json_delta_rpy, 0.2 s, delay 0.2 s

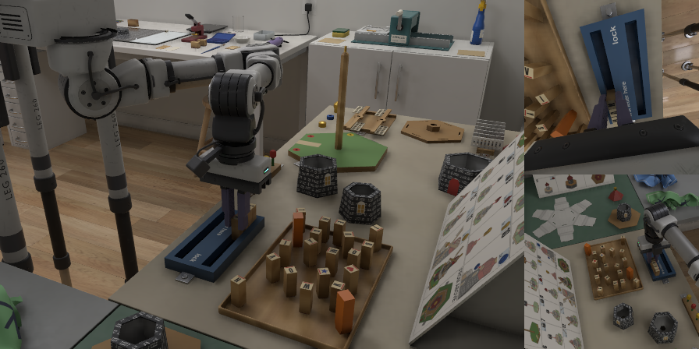R 605 -60 47, 0 0 -100, -100 -3 0, 15. Camera 987 -705 495, -41 80 -43, 89 46 0

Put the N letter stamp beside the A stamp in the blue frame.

{"arm": {"grip": 0.27}}
